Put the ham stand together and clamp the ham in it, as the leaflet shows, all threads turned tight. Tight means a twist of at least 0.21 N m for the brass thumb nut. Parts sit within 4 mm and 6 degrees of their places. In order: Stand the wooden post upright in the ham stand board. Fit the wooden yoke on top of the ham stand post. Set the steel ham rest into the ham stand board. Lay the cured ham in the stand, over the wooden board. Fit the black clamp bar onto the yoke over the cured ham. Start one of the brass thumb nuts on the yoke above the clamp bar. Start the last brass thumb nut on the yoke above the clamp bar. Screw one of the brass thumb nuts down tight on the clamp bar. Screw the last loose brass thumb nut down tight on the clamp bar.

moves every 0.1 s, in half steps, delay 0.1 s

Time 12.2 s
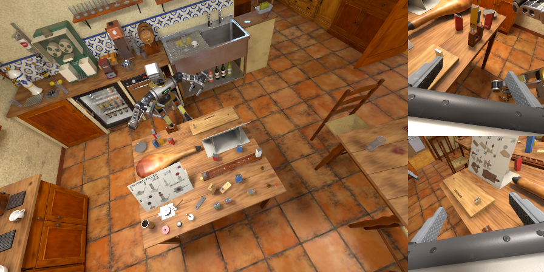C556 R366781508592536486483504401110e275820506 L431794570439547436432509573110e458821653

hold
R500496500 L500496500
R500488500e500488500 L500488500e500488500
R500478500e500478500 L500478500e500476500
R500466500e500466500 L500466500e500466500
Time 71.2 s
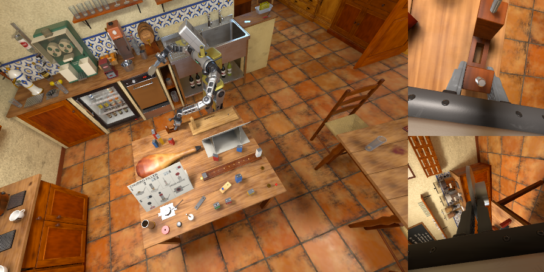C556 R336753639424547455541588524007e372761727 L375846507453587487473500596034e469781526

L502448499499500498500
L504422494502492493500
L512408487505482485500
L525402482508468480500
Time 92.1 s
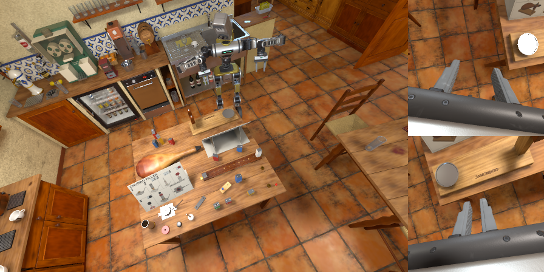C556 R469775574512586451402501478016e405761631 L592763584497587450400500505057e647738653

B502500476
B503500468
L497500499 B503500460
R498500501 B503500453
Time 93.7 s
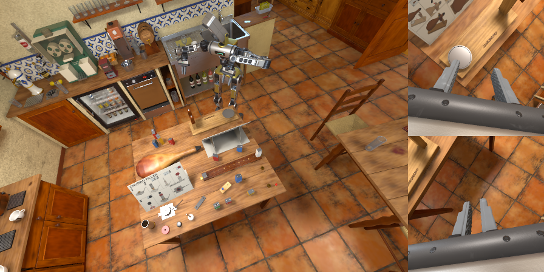C556 R405775630477586455412501548016e395761718 L504763556466587464428500570057e588738570

B506500419
B506499422
B505499426
B505500430
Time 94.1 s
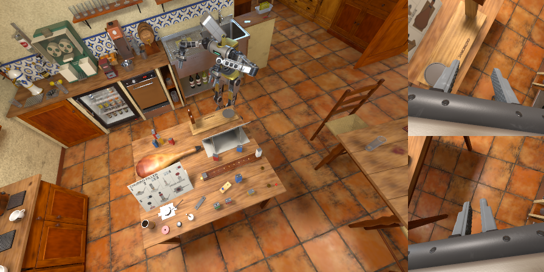C556 R395775657467586462426501567016e406761744 L473763562458587474447500585057e558738555

B505500436
L502500499 B504500441
B504500448
B503500454
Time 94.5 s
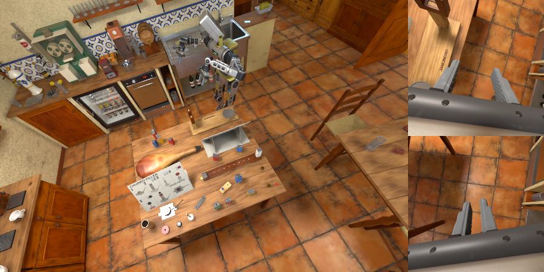C556 R391775679460586469440501580016e418761762 L451764571454587482464500593057e535738549

B503500462
R501500497 L502500499 B502500469
B502500477
B501500486
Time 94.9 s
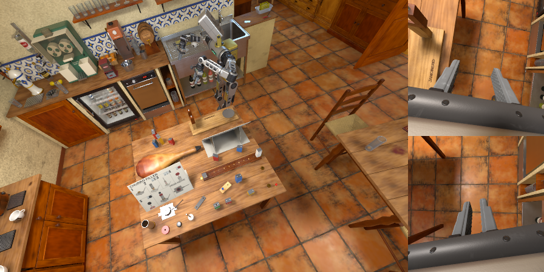C556 R391775692457586473449501586016e425761770 L439763578452587487474500596057e521738547

R499500498 L501500497 B501500494
B503500499
B508500500
B514500500
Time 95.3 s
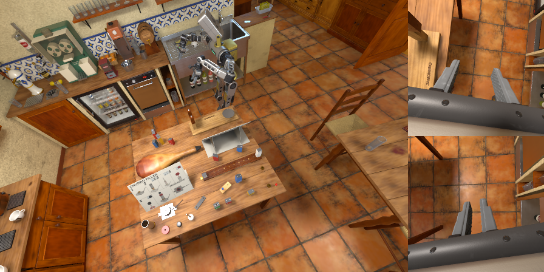C556 R391775693457586474450501587016e424761770 L437763579452587488475500597057e519738547

B520500499
B527500499
B533500499
B539500500
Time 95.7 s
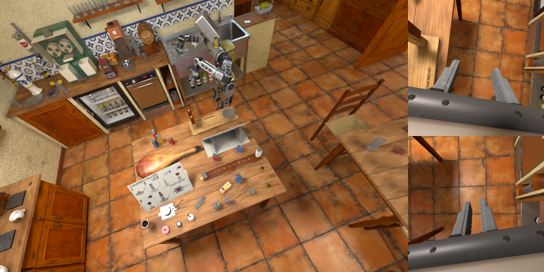C556 R382775690457586474450501587016e415761767 L428763575452587488476500597057e509738543

B544500500
B548500499
B553500499
B557500499
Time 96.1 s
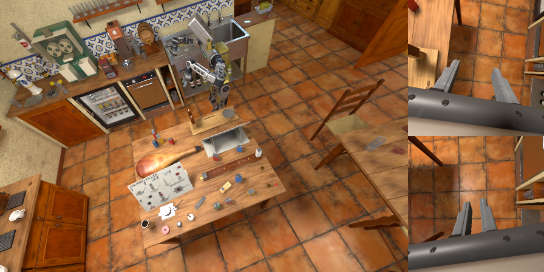C556 R367775684457586474450501587016e401761761 L412763569452587488476500597057e495738537

B561500499
B565499499
B568499499
B570500499
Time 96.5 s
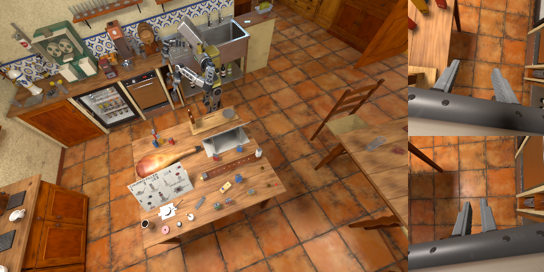C556 R339775674457586475451501587016e371761750 L384763559452587488476500597057e464738525

L500500500 B572500499
B574500499
B575500499
B575500499
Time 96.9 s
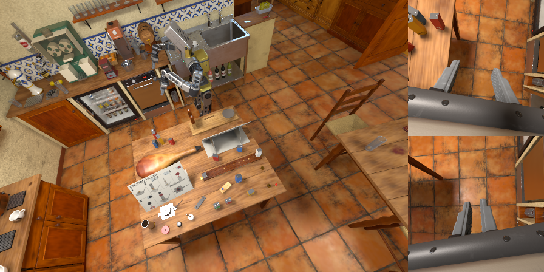C556 R310775663457586475451501587016e342761738 L355763548452587488476500597057e434738514

B575500499
B574500499
B573500499
B571500499
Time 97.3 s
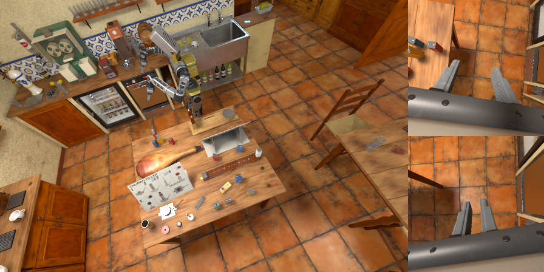C556 R280775652457586475451501587016e312761727 L325763536452587488477500597057e404738502

B569500499
B566500499
B563500499
B559500499
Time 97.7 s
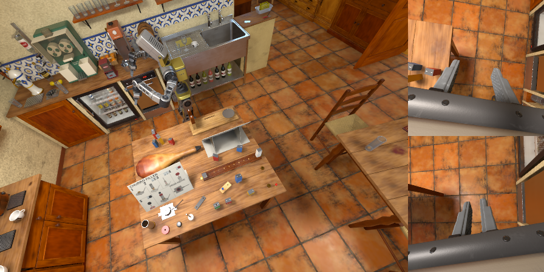C556 R253775642457587475452501587016e286761717 L298763526452587488477500597057e377738492

B555500499
B550500499
B546500499
B541500499
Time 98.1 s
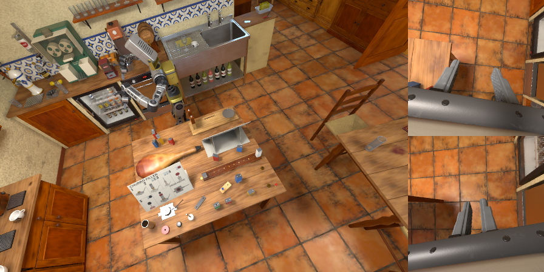C556 R232775634456587475452501588016e266761710 L276763518452587489477500597057e356738484

B535500499
B529500500
B523500500
B517500500
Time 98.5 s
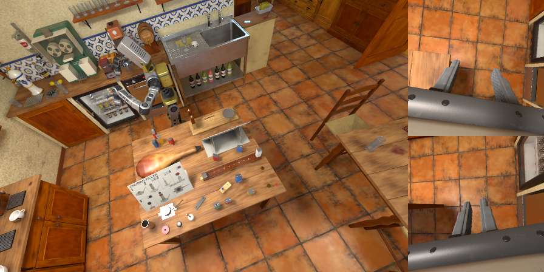C556 R219775629456587475452501588016e254761705 L262763513452587489477500597057e344738479

B511500500
hold
B502500503
B502500509
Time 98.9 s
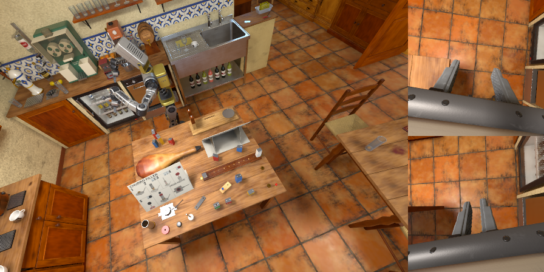C556 R215775627456587475452501588016e251761704 L259764512452587489477500597057e341738478

B505500517
B507500526
R499500498 B509500533
B510500540
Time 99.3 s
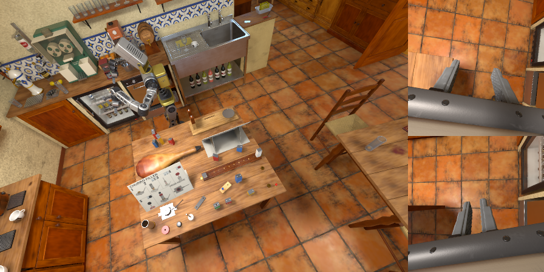C556 R212775619458586473447501585016e242761696 L263763507452587486472500596057e348738478

R499500498 L502500499 B512500547
R499500498 B514501553
L501500497 B515501559
R501500497 B516501564
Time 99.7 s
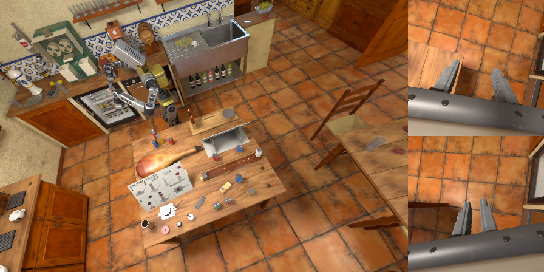C556 R207775599462586467435501576016e224761678 L273763495455587479458500591057e363738479

R502500499500498500500 B517501569
B519501573
R499500498 B520501577
B520502580
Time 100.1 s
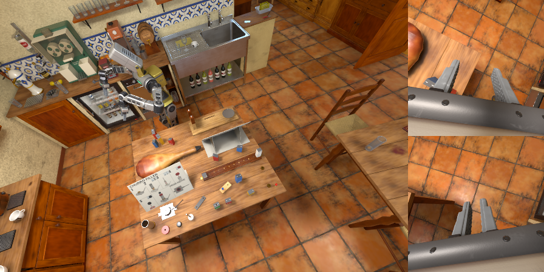C556 R205775568470587459420501560016e205761648 L292763480460587470440500580057e383739484

B521502583
B521502585
B521502585
B521502585
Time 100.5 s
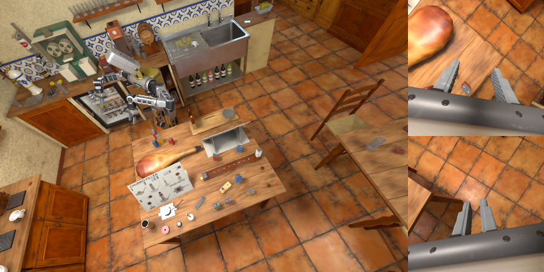C556 R211775532481587454408501539016e191761609 L317763468469587461422500563057e405739494

B522501585
B521501584
B521501581
B520502578
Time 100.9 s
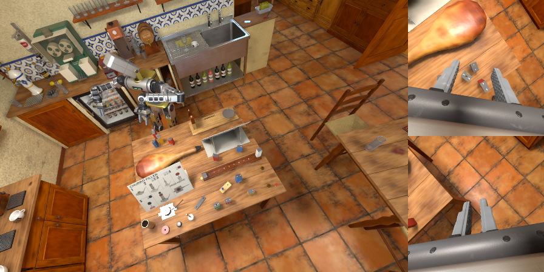C556 R226775499494587450401501515016e187761569 L344763463479587455409500542057e423739510

B519502576
B518501572
B517501567
B516501562
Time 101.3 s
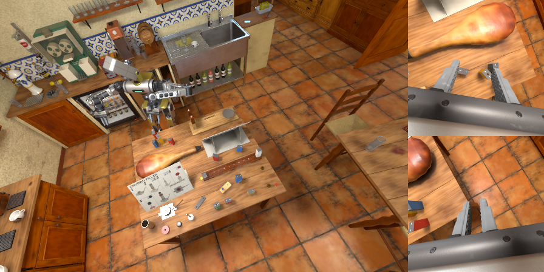C556 R246775473504587450400501493016e192761534 L369763464490587451402500521057e435739527

B514501556
B512500550
R499500503 B511500544
L498500501 B510500537
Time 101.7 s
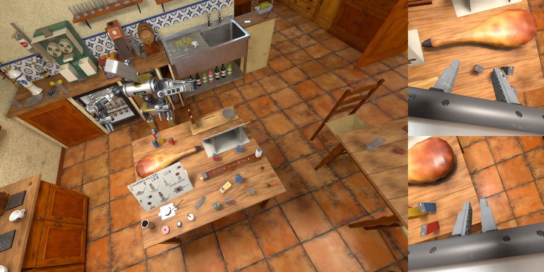C556 R262775459512587451402501478016e198761515 L385763468497587450400500506057e440739537

R498500501 B508500529
B505500522
B503500514
R498500501500502500500 L497498499 B502500507
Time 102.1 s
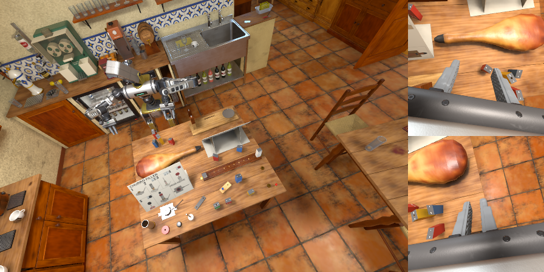C556 R272775451516587453405501469016e204761501 L394764471502587450400500497057e443739546

R498500501
hold
hold
hold
